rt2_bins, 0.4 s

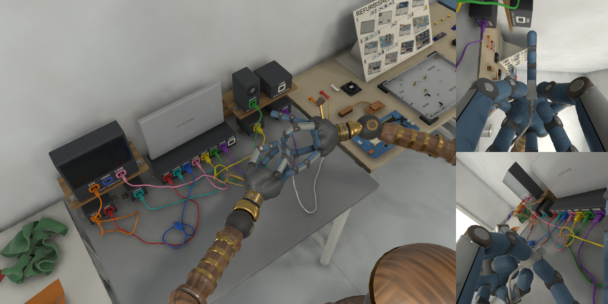R 668 -6 189, 44 89 -8, -4 -7 -100, 11, tips 0 -15 161, 130 0 171, 0 16 161, -115 0 177. L 650 15 189, 47 -88 5, 65 39 65, 25, tips 0 23 179, 22 0 179, 0 -22 179, -22 1 179. Base. Camera 87 530 1184, 52 -30 -80, -56 -83 -5

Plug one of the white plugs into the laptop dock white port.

0 128 128 128 128 128 128 255 128 128 128 128 128 128 128 128 128 128 128 128 127 126 128 130 131 135 232 128 123 128 123 128 128 128 131 128 131 127 128 128 128 128
